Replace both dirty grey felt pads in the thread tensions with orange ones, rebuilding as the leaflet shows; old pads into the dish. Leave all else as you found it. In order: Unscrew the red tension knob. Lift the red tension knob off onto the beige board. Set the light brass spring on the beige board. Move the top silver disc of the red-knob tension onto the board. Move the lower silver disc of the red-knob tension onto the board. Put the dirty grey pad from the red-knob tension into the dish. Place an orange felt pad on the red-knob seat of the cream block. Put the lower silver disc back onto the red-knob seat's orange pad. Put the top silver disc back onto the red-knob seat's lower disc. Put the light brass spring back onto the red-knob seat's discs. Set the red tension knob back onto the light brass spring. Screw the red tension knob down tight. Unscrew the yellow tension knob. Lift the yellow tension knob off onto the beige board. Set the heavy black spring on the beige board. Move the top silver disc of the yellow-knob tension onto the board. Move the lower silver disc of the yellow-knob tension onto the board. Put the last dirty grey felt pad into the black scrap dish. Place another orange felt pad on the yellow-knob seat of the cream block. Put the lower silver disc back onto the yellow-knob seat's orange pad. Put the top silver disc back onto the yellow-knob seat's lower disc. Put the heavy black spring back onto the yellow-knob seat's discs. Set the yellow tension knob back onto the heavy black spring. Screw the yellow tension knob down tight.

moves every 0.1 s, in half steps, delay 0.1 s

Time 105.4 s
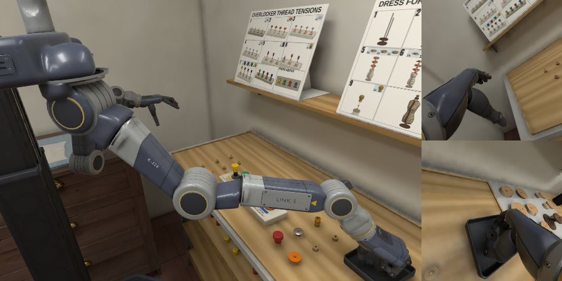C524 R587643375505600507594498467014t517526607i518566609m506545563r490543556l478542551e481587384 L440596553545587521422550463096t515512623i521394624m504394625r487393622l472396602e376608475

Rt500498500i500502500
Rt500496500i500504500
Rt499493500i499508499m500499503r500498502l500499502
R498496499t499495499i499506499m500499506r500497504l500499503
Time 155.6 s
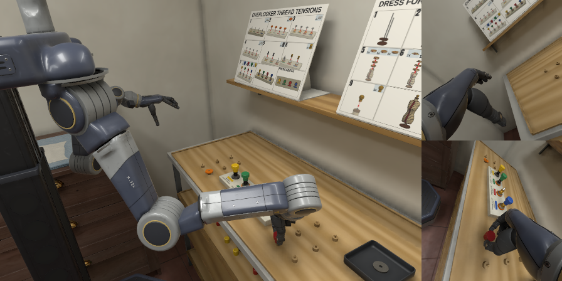C524 R531635398500600500497500600013t515527625i515567626m506543574r490540566l478539560e462600376 L440596553545587521422550463096t515512623i521394624m504394625r487393622l472396602e376608475

Rt500509497i501487496m500500498r500500498l501500498
Rt501515495i502481494m500500497r500500497
Rt502518495i503480494m500500497l501500497
Rt501514496i503483495m500500497r500500497
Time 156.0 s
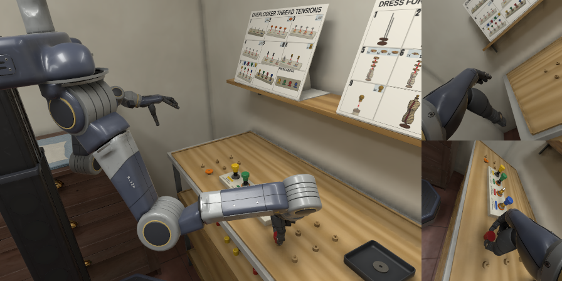C524 R531635398500600500497500600012t515528624i515565625m506543573r490540564l479539558e462600376 L440596553545587521422550463096t515512623i521394624m504394625r487393622l472396602e376608475

Rt501509498i502489497m500500497r500500497l501500497
Rt501507499i501490498m500500497
Rm500500497r500500497l500500498
Rt501509498m500500497l500500498
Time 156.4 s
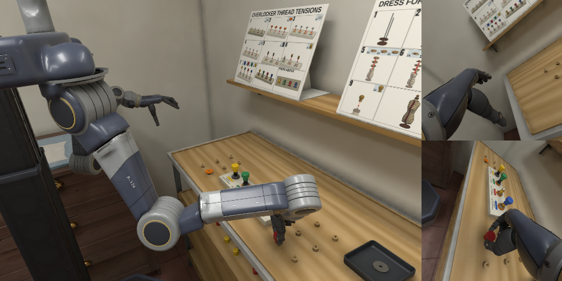C524 R531635398500600500497500600012t515528624i515566626m506544569r490540561l479539555e462600376 L440596553545587521422550463096t515512623i521394624m504394625r487393622l472396602e376608475

Ri501489497m500500497r500501497l500500498
Rt501511497i501487496m500500497l500501498
Rt501508498i501490497
Rt501509498i502488497m500501498r500501499l500501499
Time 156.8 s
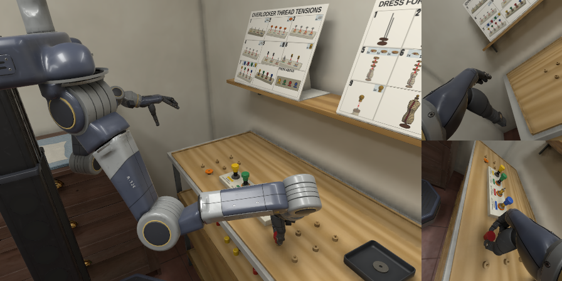C524 R531635398500600500497500600012t515528624i515565626m506544565r490541558l479540553e462600376 L440596553545587521422550463096t515512623i521394624m504394625r487393622l472396602e376608475

Rt501511497i502486496l500501499
Rt501509498i502488497m500501498r499501499
Rt501511497i502486496r499501499l500501499
Rt501514496i502484495
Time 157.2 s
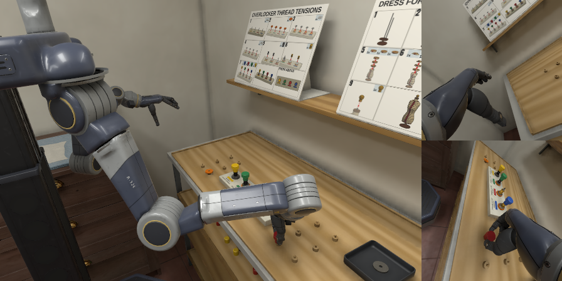C524 R531635398500600500497500600012t515528624i515566626m506545563r490541557l478541552e462600376 L440596553545587521422550463096t515512623i521394624m504394625r487393622l472396602e376608475

R498498499500498500500t501515496i502482495r500502499
Rt501517495i503481494
hold
hold
